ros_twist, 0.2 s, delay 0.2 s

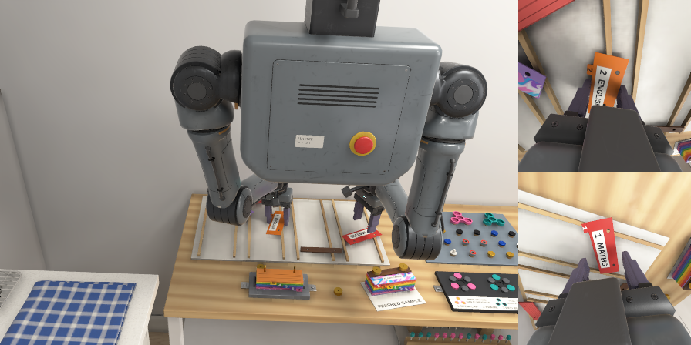R 369 -235 831, 2 1 -100, -89 -45 -3, 62. L 429 41 784, 1 -8 -100, -26 -96 8, 49. Base. Camera -809 143 1692, 86 -2 -51, 0 -100 5

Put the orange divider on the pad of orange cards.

right_twist: {linear: {x: 0.000, y: 0.000, z: 0.000}, angular: {x: 0.00, y: 0.00, z: 0.00}}
right_gripper: {position: 0.062}
left_twist: {linear: {x: -0.003, y: -0.001, z: 0.044}, angular: {x: 0.00, y: 0.00, z: 0.00}}
left_gripper: {position: 0.043}
cmd_vel: {linear: {x: 0.000, y: 0.000}, angular: {z: 0.00}}
